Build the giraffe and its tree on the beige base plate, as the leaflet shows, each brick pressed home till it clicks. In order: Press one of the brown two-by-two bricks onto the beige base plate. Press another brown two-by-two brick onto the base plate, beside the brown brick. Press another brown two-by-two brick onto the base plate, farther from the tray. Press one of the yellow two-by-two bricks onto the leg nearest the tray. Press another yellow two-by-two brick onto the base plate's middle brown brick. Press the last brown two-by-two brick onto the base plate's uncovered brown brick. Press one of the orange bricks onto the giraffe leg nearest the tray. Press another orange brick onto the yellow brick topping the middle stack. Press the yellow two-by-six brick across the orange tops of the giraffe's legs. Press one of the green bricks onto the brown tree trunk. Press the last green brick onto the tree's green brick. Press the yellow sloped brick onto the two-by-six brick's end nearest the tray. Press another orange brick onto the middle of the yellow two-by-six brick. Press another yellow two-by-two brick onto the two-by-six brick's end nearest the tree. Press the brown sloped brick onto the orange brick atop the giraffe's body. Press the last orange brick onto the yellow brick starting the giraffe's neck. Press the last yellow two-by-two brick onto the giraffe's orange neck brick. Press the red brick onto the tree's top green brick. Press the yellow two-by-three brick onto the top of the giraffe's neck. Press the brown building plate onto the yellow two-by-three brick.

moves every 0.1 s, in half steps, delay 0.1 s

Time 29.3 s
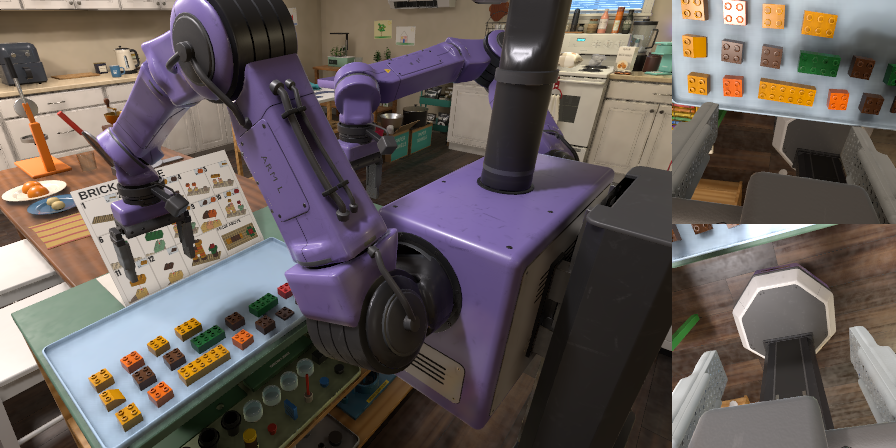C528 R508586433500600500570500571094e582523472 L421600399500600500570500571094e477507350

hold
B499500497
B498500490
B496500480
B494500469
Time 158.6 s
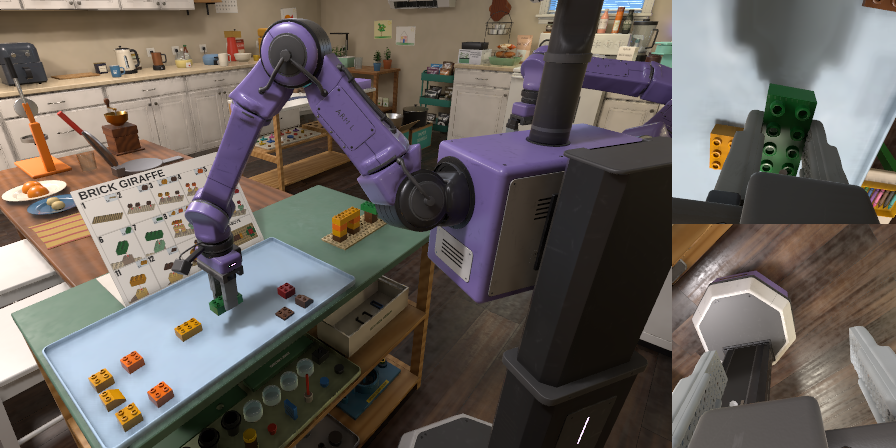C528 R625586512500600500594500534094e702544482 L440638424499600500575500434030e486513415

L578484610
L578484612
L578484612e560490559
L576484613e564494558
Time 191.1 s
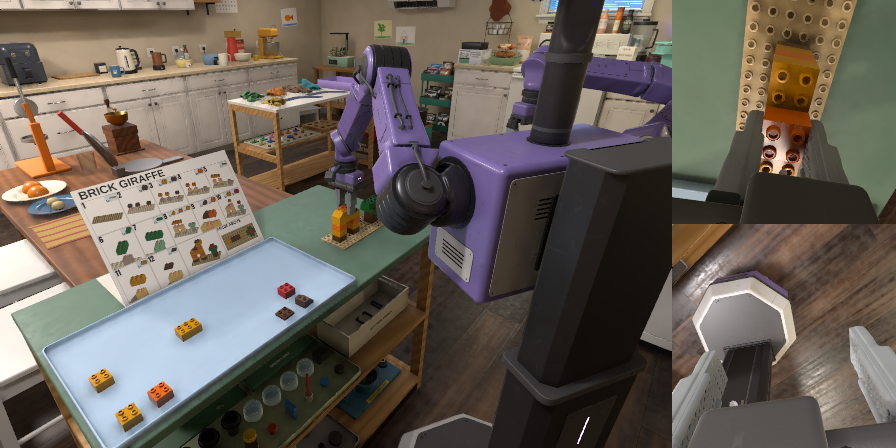C528 R625586512500600500594500534094e702544482 L505634523500600500576500435030e523526460

hold
hold
hold
L500510500498500500500
L500502500500500500514
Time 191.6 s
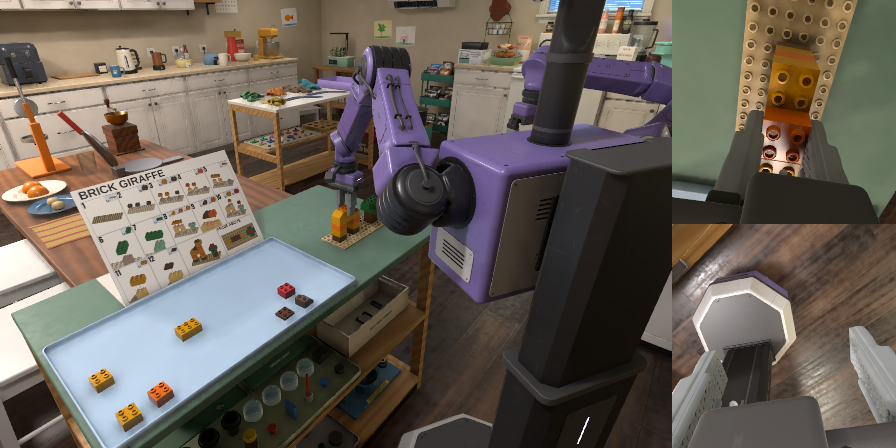C528 R625586512500600500594500534094e702544482 L505634523500600500576500435030e523527460

L500500500
hold
hold
hold
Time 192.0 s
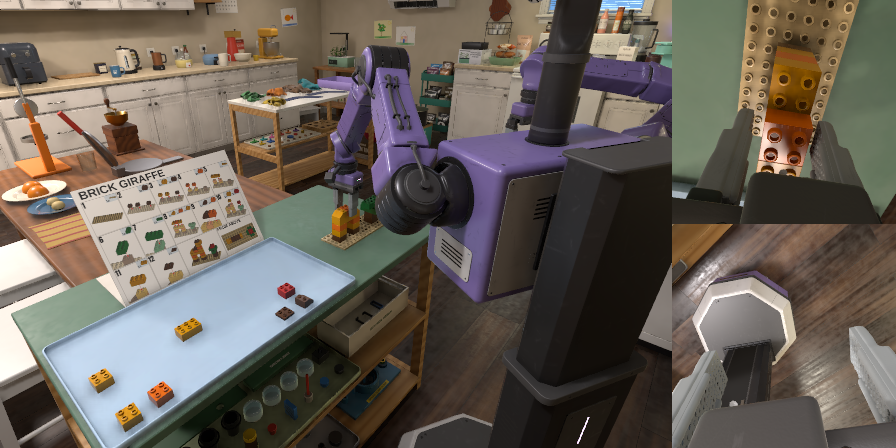C528 R625586512500600500594500534094e702544482 L505634523500600500576500435044e523526460

hold
hold
L498480499
L494458493
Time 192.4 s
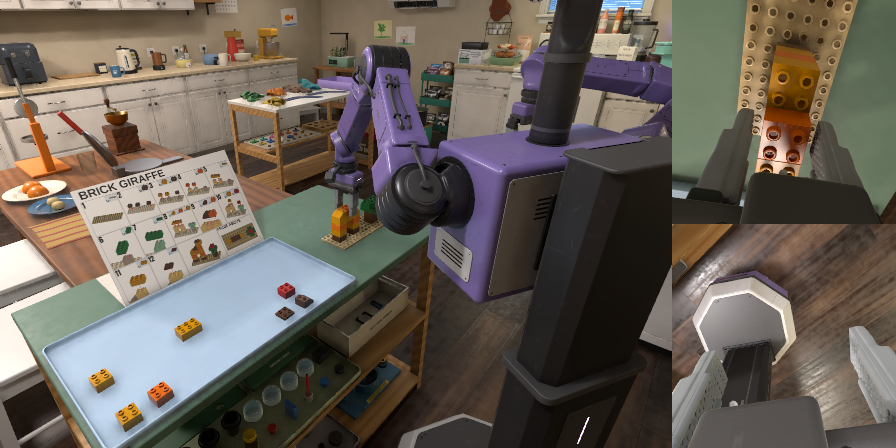C528 R625586512500600500594500534094e702544482 L505634523500600500576500435044e523526460

L476438471
L455440445
L431460416
L417486401
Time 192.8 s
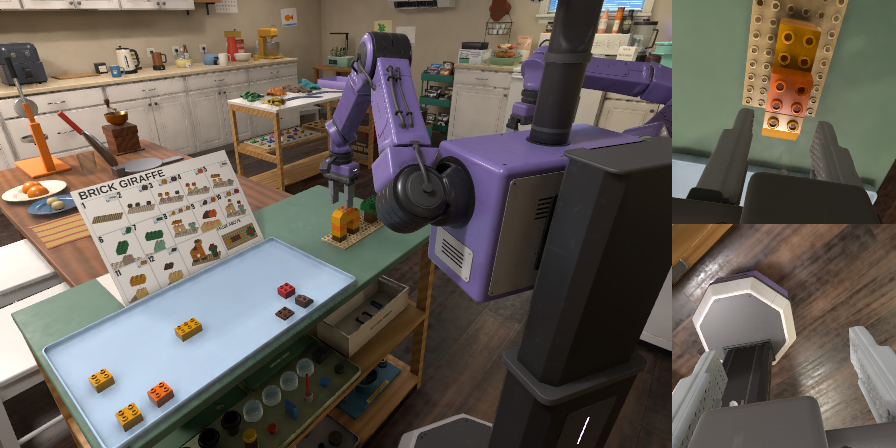C528 R625586512500600500594500534094e702544482 L500625517500600500576501435044e522520455

L411504393
L408512391e455474452
L408514391498498500500
L410516391
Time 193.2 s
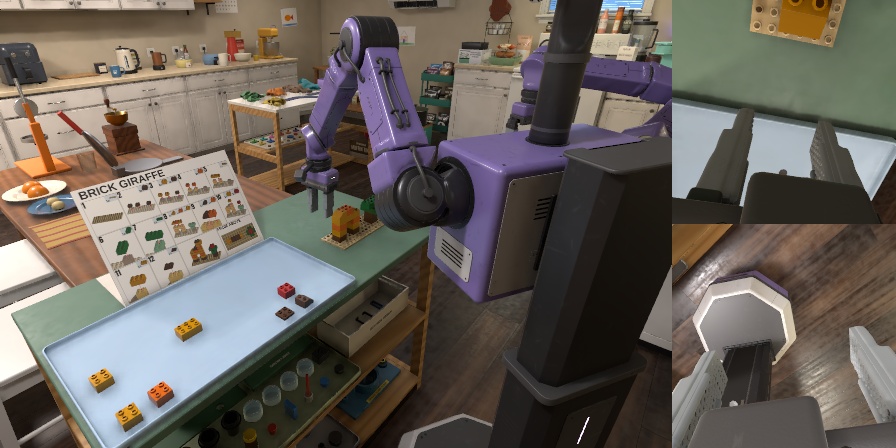C528 R625586512500600500594500534094e702544482 L485625499500600501576500435044e514513445

L410516391
L408516391
L408516391
L408516391
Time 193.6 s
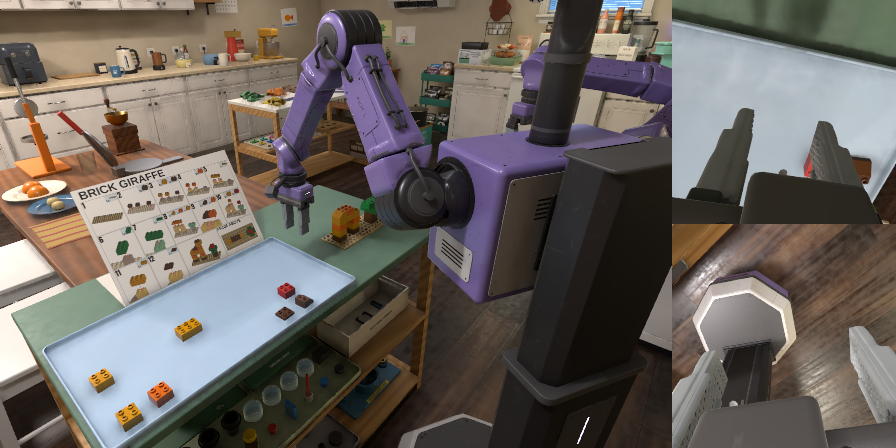C528 R625586512500600500594500534094e702545482 L470627481500600500576500435044e505511437

L410516391
L410516391
L408516391
L407516392e450514449
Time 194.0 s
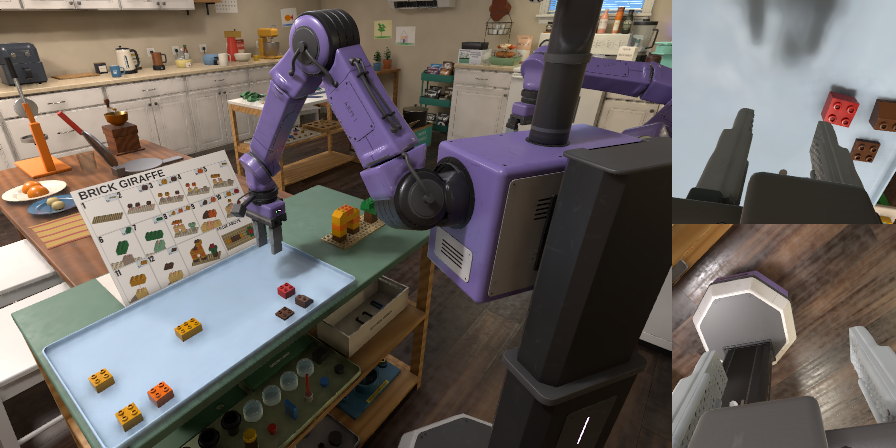C528 R625586512500600500594500534094e702545482 L454630462500600500576500435044e495511426

L407516392
L408514391
L408514391498498500500
L408514391e457526453
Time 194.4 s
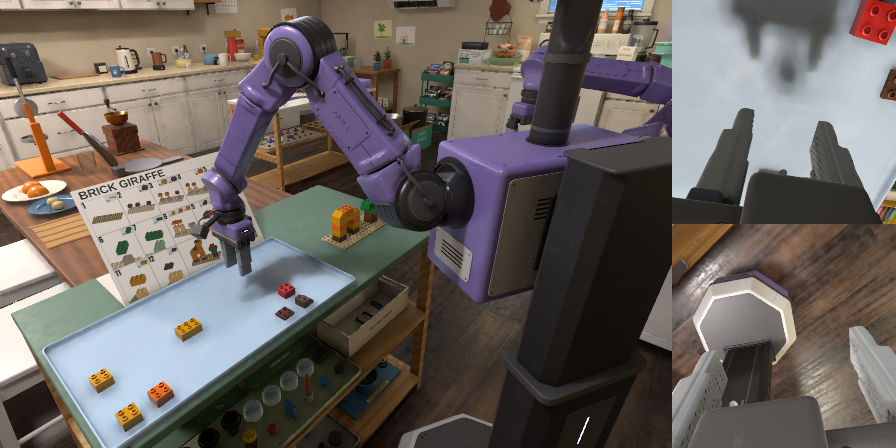C528 R625586512500600500594500534094e702545482 L439633444500600500576500435044e486514417

L408516391e460530471
L408516391e462532481
L407516392500498502500e461538485
L407514392e459544484
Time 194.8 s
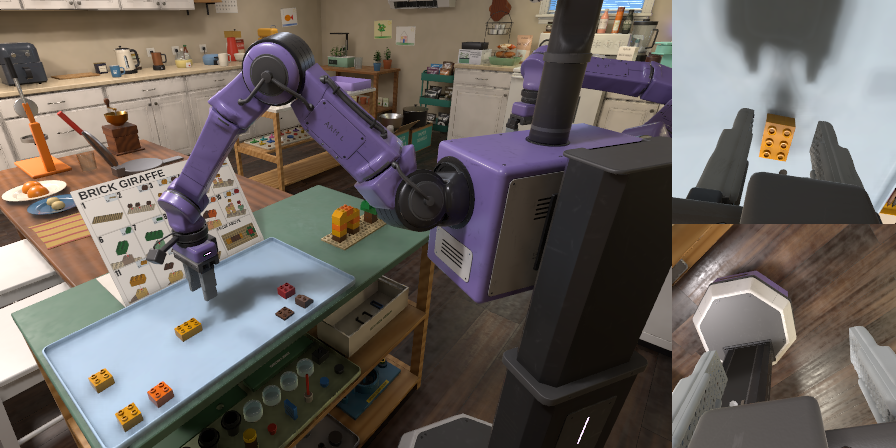C528 R625586512500600500594500534094e702544482 L423636425501600500577499436044e479519410

L408514391e458550480
L408514391e455556470
L408516391e455564470
L409516393e454572464
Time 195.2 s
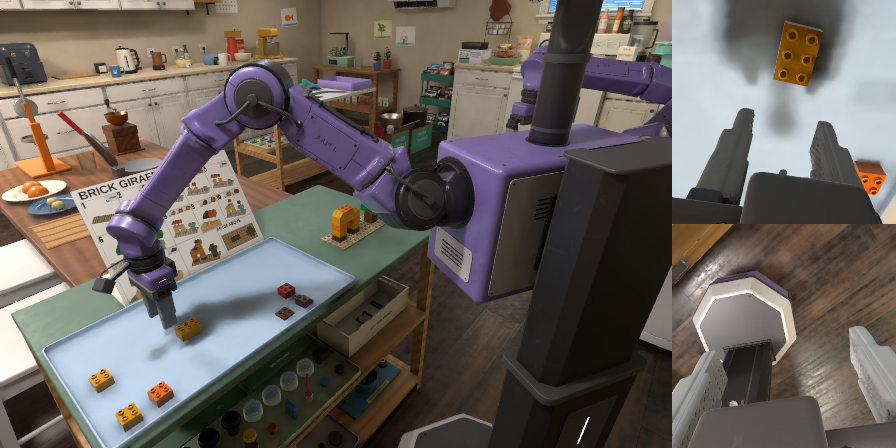C528 R625586512500600500594500534094e702545482 L407638406501600500577500437044e471527406

L411516395e458578457
L415514402e462582448
L430512419
L447508439
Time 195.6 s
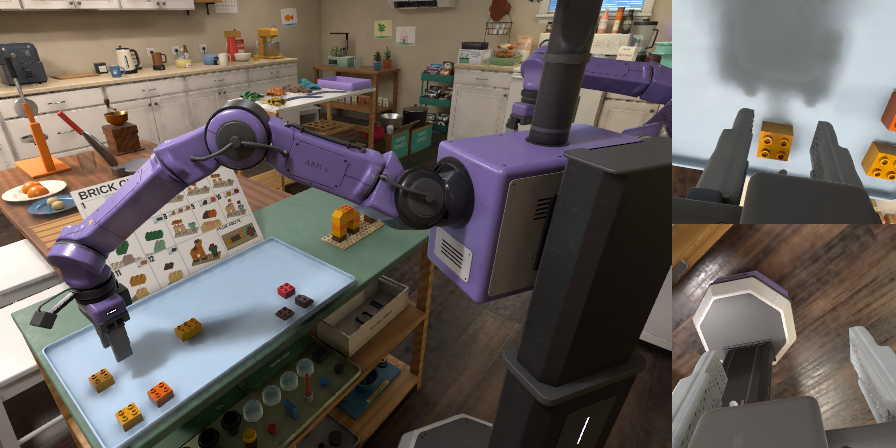C528 R625586512500600500594500534094e702545482 L392641388501600501577500436044e464540398

L471504466
hold
hold
hold
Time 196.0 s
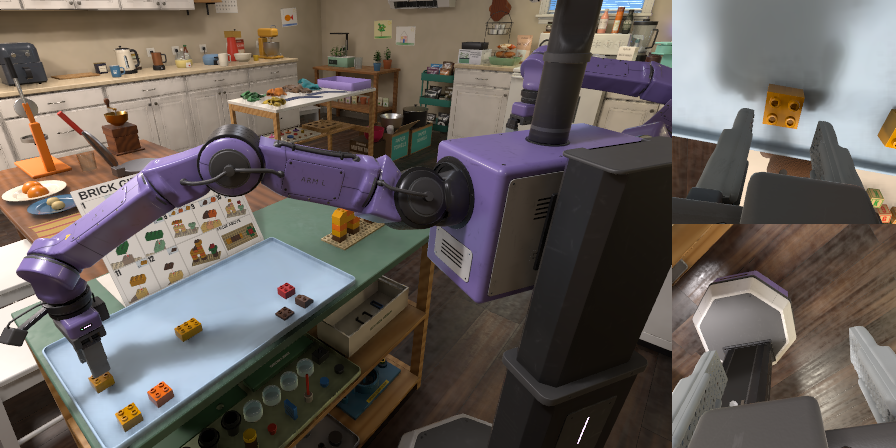C528 R625586512500600500594500534094e702544482 L387642382500600500577500437044e461548393

hold
L498512500500500500497
L498526500500500500496
L500544500500500500497
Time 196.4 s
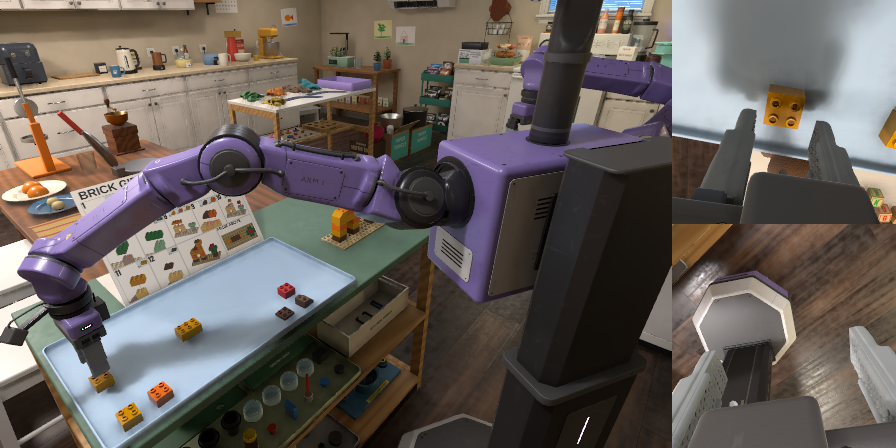C528 R625586512500600500594500534094e702544482 L387643382500600500577500437040e461548393

L500552500
L500552500
L498540500
L500524500
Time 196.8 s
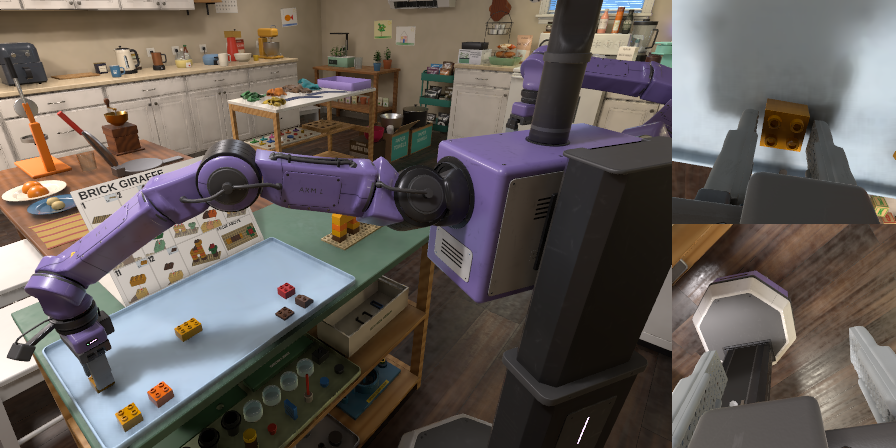C528 R625586512500600500594500534094e702544482 L387651382500600500577500437038e460554392

hold
L500502502
L500500502500500500497
L500500500500500500496
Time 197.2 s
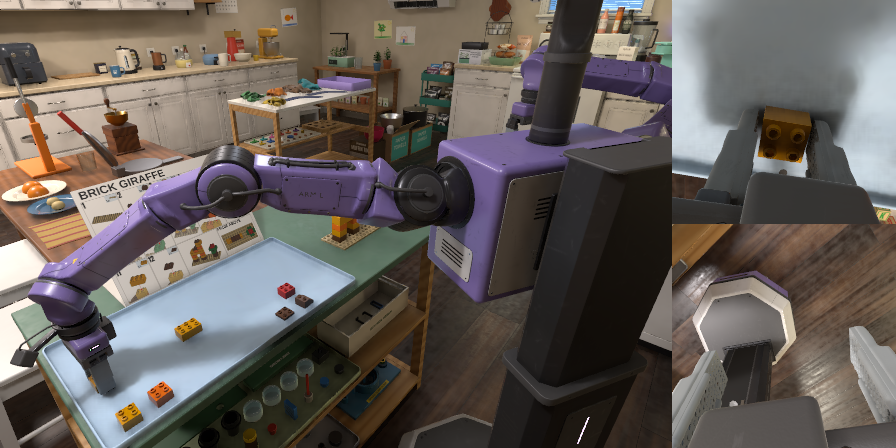C528 R625586512500600500594500534094e702544482 L387653382500600500577500437038e459556392

hold
L500500500500500500497
hold
L500500500500500500497
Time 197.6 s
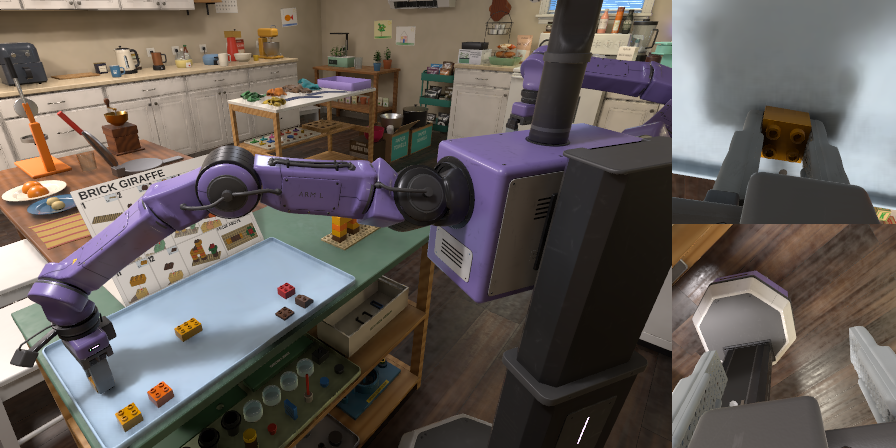C528 R625586512500600500594500534094e702544482 L387654382500600500577500437031e459557392

hold
hold
L500500500500500500496
L500500500500500500508
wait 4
L500478502500500500490
L505456505
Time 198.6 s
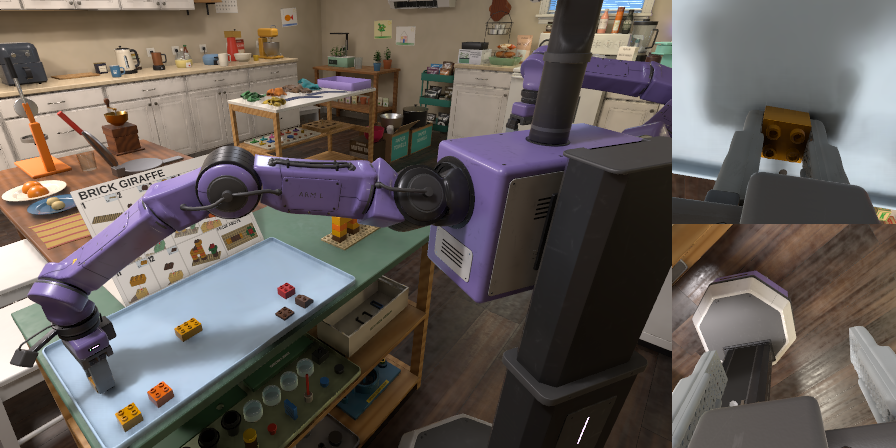C528 R625586512500600500594500534094e702544482 L387654382500600500577500437031e459557392

L519428524
L540420545
L562434573
L581456591
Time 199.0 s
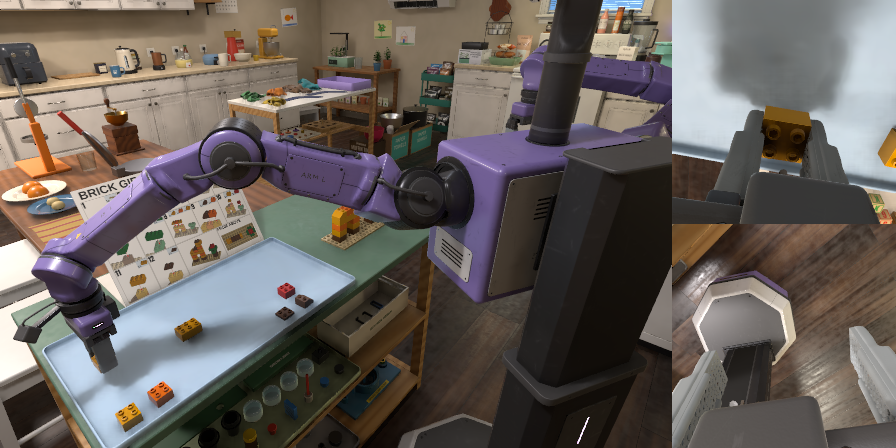C528 R625586512500600500594500534094e702544482 L391643387499600500577501437030e461546395

L591476605
L594484608
L594486610
L594484610
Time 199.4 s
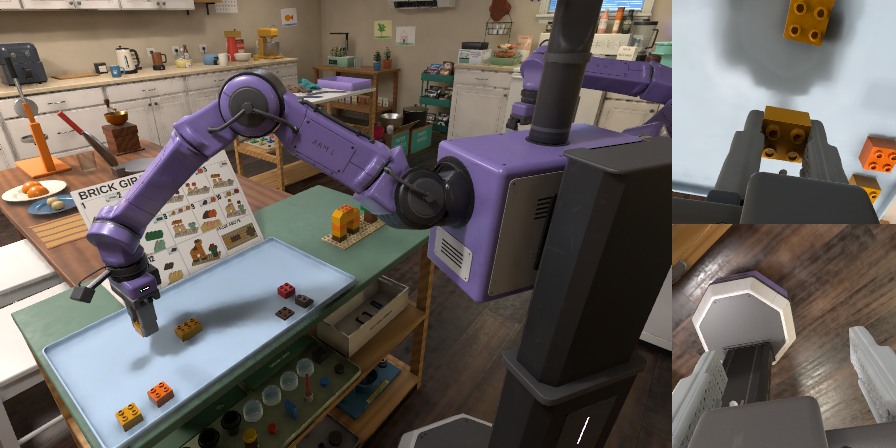C528 R625586512500600500594500534094e702544482 L405638404499600500577500437030e469530405

L594484612e554448565
L594484610500502498500e556454566
L594486610e557460564
L592486611e560464559
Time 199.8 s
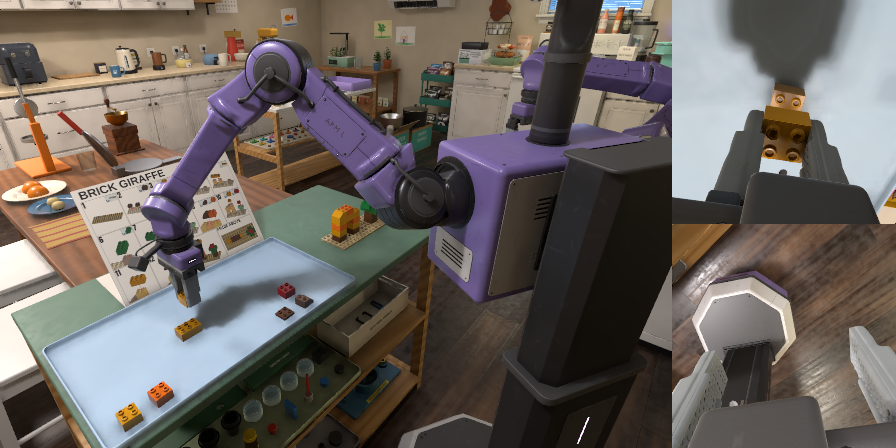C528 R625586512500600500594500534094e702544482 L421635423499600500577500436030e478520415

L592484611e562468557
L594484610e564472556
L594484610e565476554
L594486610e567482551
